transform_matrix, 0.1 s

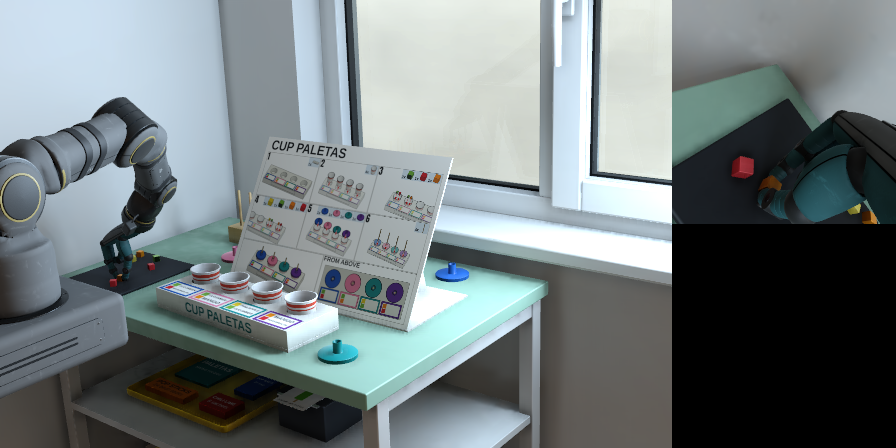R 483 339 20, 0 0 -100, -19 98 0, 3, tips 13 27 104, 13 49 106, 5 37 59. Base. Camera -589 -1165 640, 72 63 -29, 64 -76 -6
matrix: -0.981 -0.194 0.002 0.483 -0.194 0.981 0.000 0.339 -0.002 -0.001 -1.000 0.020; gripper: 0.003; thumb: 0.013 0.027 0.104; index: 0.013 0.049 0.106; middle: 0.005 0.037 0.059
base: 0.000 0.000 0.000

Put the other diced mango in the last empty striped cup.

gripper: 0.000; thumb: 0.013 0.030 0.104; index: 0.013 0.046 0.105
